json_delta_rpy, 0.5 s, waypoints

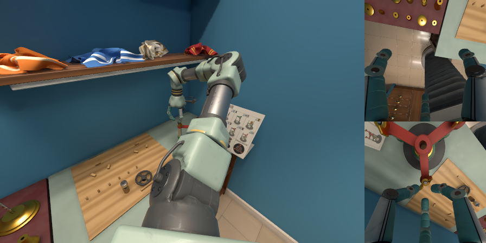R 125 -723 251, 0 0 -100, 52 85 0, 29, tips 0 -22 146, 19 11 146, -20 11 147. L 451 -29 325, 0 0 -100, 0 -100 0, 142, tips 0 82 147, 71 -41 147, -71 -41 147. Base. Head -84 32. Camera 33 -93 635, 9 -84 -53, -99 -10 0

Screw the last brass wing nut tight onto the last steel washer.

{"right": {"position": {"x": -7.4, "y": 11.3, "z": -0.2}, "rotation": {"roll": 0.1, "pitch": -0.1, "yaw": 71.0}, "thumb": {"thumb_x": 0.0, "thumb_y": -0.1, "thumb_z": -0.1}, "index": {"index_x": -0.1, "index_y": -0.2, "index_z": 0.0}, "middle": {"middle_x": -0.1, "middle_y": 0.0, "middle_z": 0.0}}, "left": {"position": {"x": 0.1, "y": -0.1, "z": 0.0}}, "base": {"forward": 0.1, "left": 0.0, "turn_left": 0.0}}
